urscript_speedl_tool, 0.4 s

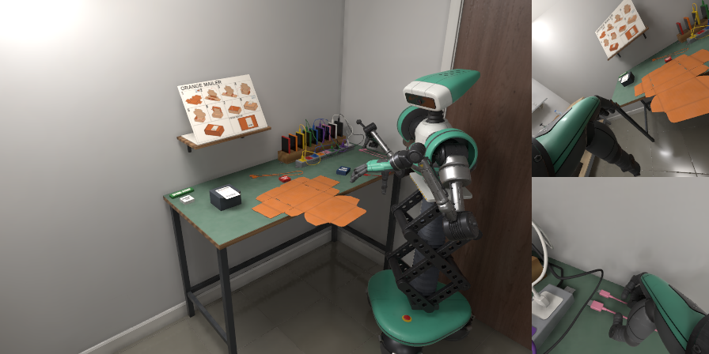R 618 879 2303, -24 92 32, 80 0 60, 16, tips 17 25 106, 17 69 108, 6 44 74, -10 40 66, -21 39 59. L 362 635 1275, -23 96 15, 82 27 -51, 96, tips 15 12 123, 21 -106 124, 4 -106 125, -13 -107 122, -28 -104 102. Base. Camera 1763, -2 42 91, 100 4 0

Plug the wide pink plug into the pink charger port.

speedl(in_tool([-0.002, 0.001, 0.017, 0.00, 0.00, 0.00]), a=5) # right
rq_move(210) # right
set_thumb([0.000, -0.006, 0.000]) # right
set_index([-0.001, 0.003, 0.000]) # right
set_middle([0.000, 0.000, 0.000]) # right
set_ring([0.000, 0.000, 0.000]) # right
set_little([0.000, 0.000, 0.000]) # right
speedl(in_tool([0.000, 0.000, 0.000, 0.00, 0.00, 0.00]), a=5) # left
rq_move(0) # left
set_thumb([0.000, 0.000, 0.000]) # left
set_index([0.000, 0.000, 0.000]) # left
set_middle([0.000, 0.000, 0.000]) # left
set_ring([0.000, 0.000, 0.000]) # left
set_little([0.000, 0.000, 0.000]) # left
set_base([0.000, 0.000, 0.000])
